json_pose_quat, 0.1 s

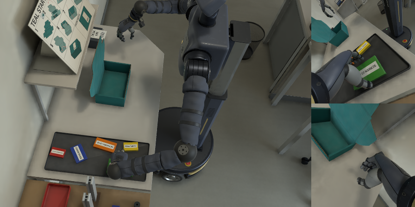R 426 -238 162, -16 -6 -99, 93 34 -17, 30, tips 15 24 124, 21 69 125, 4 69 125, -13 70 122, -27 71 109. L 335 498 38, 0 0 -100, 1 100 0, 82, tips 15 1 125, 21 -95 125, 4 -96 125, -12 -97 121, -28 -97 106. Base. Camera 262 1092 1531, -3 -55 -83, -99 -10 10
{"right": {"position": [0.426, -0.238, 0.162], "rotation": [0.050, -0.571, -0.817, 0.070], "gripper": 0.030, "thumb": [0.015, 0.024, 0.124], "index": [0.021, 0.069, 0.125], "middle": [0.004, 0.069, 0.125], "ring": [-0.013, 0.070, 0.122], "little": [-0.027, 0.071, 0.109]}, "left": {"position": [0.335, 0.498, 0.038], "rotation": [0.002, -0.004, -1.000, 0.001], "gripper": 0.082, "thumb": [0.015, 0.001, 0.125], "index": [0.021, -0.095, 0.125], "middle": [0.004, -0.096, 0.125], "ring": [-0.012, -0.097, 0.121], "little": [-0.028, -0.097, 0.106]}, "base": [0.000, 0.000, 0.000]}

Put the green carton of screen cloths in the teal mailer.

{"right": {"middle": [0.005, 0.068, 0.125]}, "left": {"position": [0.335, 0.498, 0.022], "rotation": [0.001, -0.004, -1.000, 0.000], "gripper": 0.084, "thumb": [0.015, 0.003, 0.125], "index": [0.021, -0.097, 0.125], "middle": [0.004, -0.095, 0.125], "ring": [-0.012, -0.098, 0.121]}}
